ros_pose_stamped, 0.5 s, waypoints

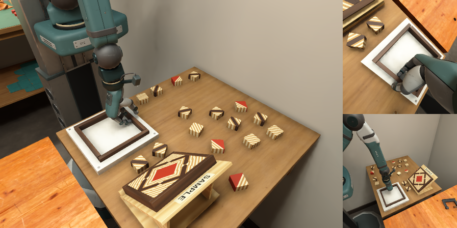R 412 -44 38, 9 59 -80, -8 -80 -60, 12, tips 15 28 124, 15 66 125, 6 43 74. Base. Camera 913 -381 575, -51 54 -67, 73 68 0
pose: {position: {x: 0.4120, y: -0.0438, z: 0.0382}, orientation: {x: -0.947, y: 0.051, z: -0.032, w: 0.314}}
gripper: {position: 0.0118}
thumb: {thumb_x: 0.0147, thumb_y: 0.0279, thumb_z: 0.1239}
index: {index_x: 0.0153, index_y: 0.0663, index_z: 0.1252}
middle: {middle_x: 0.0064, middle_y: 0.0433, middle_z: 0.0738}
base: {forward: 0.0000, left: 0.0000, turn_left: 0.000}

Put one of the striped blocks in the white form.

pose: {position: {x: 0.4357, y: -0.0351, z: 0.0756}, orientation: {x: -0.950, y: -0.006, z: -0.037, w: 0.310}}
gripper: {position: 0.0273}
thumb: {thumb_x: 0.0153, thumb_y: 0.0169, thumb_z: 0.1239}
index: {index_x: 0.0153, index_y: 0.0762, index_z: 0.1252}
middle: {middle_x: 0.0061, middle_y: 0.0437, middle_z: 0.0737}
base: {forward: 0.0001, left: 0.0000, turn_left: 0.001}
